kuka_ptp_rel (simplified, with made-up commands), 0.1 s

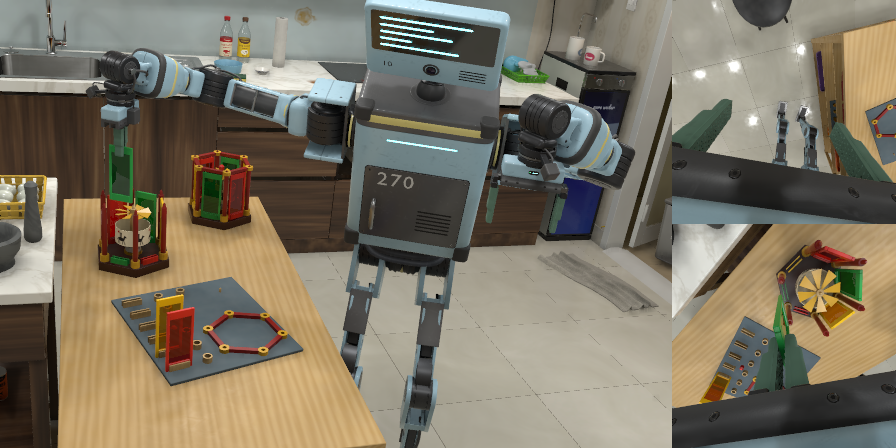R joints 100 108 -65 82 -89 106 -112, 222 -731 344, 0 1 -100, -100 6 0, 5. L joints 125 29 -76 71 -83 115 -134, 549 212 459, 0 0 -100, 0 -100 0, 110. Torso joints 464. Base. Camera 1977 7 1025, -91 -9 -41, -15 98 11

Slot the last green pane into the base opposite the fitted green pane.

R: PTP_REL {A1 -0.57, A2 0.58, A3 -0.08, A4 0.30, A5 0.36, A6 -0.81, A7 -0.03}
R: GRIP(0.0)
L: PTP_REL {A1 0.11, A2 0.02, A3 0.05, A4 0.04, A5 0.03, A6 0.06, A7 0.04}
